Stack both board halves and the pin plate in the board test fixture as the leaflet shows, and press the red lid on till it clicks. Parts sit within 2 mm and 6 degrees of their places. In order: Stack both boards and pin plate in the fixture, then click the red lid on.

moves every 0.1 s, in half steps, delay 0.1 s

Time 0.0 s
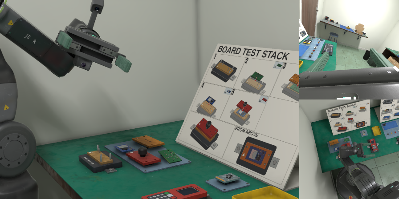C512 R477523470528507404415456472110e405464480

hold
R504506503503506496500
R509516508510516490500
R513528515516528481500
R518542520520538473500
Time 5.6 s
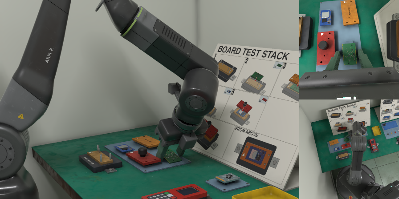C512 R509594532473578557589498546046e467475501

hold
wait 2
R498486500500500500492
R496472499
R484458501498500500500
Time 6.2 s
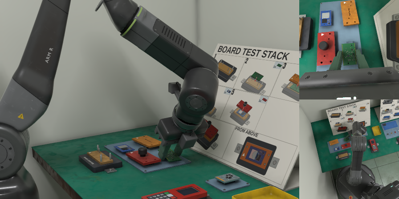C512 R509593532473578557589498545035e466474501

R465450501495500497500
R434454501491500496500
R410466500487500495500
R400482500485500495500
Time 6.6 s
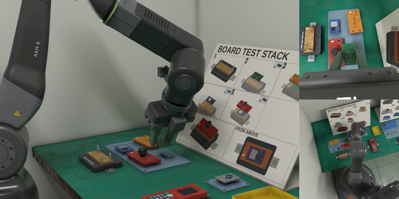C512 R502583532474580554589498545035e451468500

R396494499485500495500
R398502502485500495500
R404510501485500495500
R420520500489500496500
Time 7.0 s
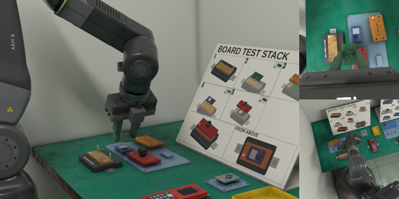C512 R479581533478587544589499545035e427463497

R441524500493500496500
R467522500494500499500
R486516499
R496510501
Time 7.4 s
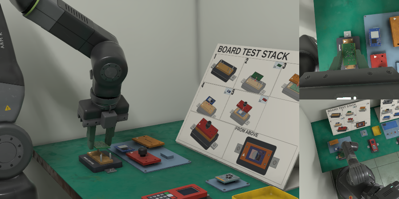C512 R466586533481591538589500545035e418463493

hold
hold
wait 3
R502500500
hold
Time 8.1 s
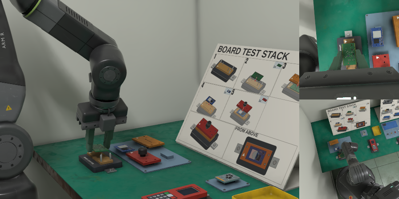C512 R465587533481591537589500545035e419463493

hold
hold
R502500500500498498500
R502500500498498498500
R502502498
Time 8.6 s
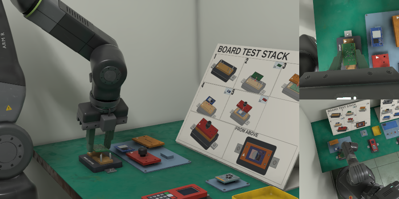C512 R466587533481591537589500546035e419463494

R502502498498498500500
R502502500
R500504500
R500508500
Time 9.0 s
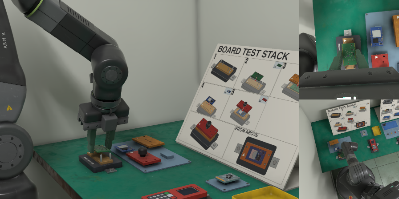C512 R466588533481591536589500547035e420463494

R500510500
R500510500
R500510500
R500510502500500498500
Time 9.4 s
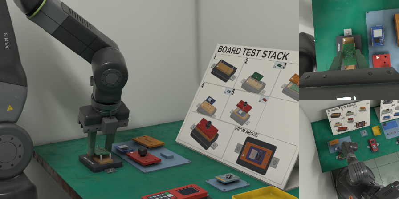C512 R466590532481591536589500547035e422463495

R500510502
R500508500
hold
R500502500
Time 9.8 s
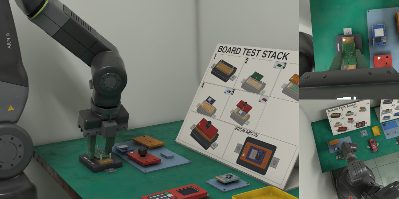C512 R466592532482591536589500546035e424463496

hold
hold
R500500500
hold
hold
hold
R500500500500500500512
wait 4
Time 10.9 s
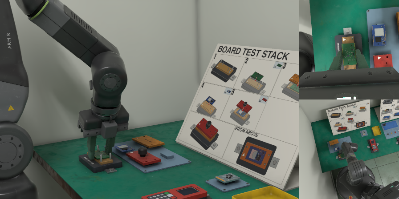C512 R466592532482591536589500546040e424463496

hold
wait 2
R500488502
R503478505
R515474517502500500500
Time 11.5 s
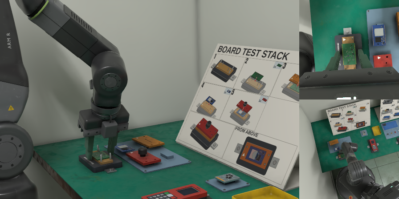C512 R466591532481591536589500546047e423463496

R532474535504498503514
R547480550505496505500
R555486560507498506500
R558492565507498504500
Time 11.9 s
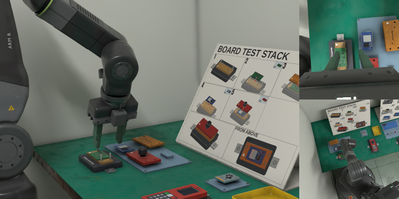C512 R473586539479590538588500548060e426463498

R558496567507496504500
R558500567507496504500
R559502563507498504500
R550504553507498504500
